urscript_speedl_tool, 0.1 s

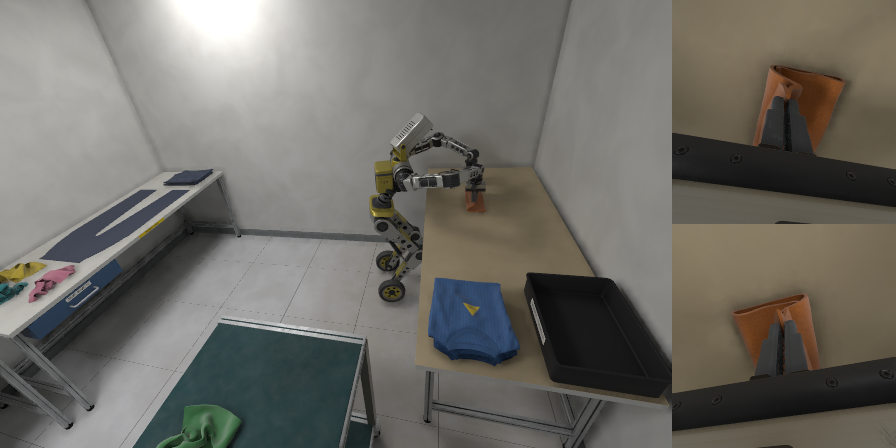R 730 1034 1722, 0 100 0, -96 0 27, 4. L 782 1035 1944, 0 100 -1, 97 0 -26, 4. Base. Camera 1913, -7 54 84, 99 13 0

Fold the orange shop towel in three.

speedl(in_tool([-0.007, -0.040, 0.036, 0.00, 0.00, 0.00]), a=5) # right
rq_move(255) # right
speedl(in_tool([0.005, 0.037, 0.041, 0.00, 0.00, 0.00]), a=5) # left
rq_move(251) # left
set_base([0.000, 0.000, 0.00])
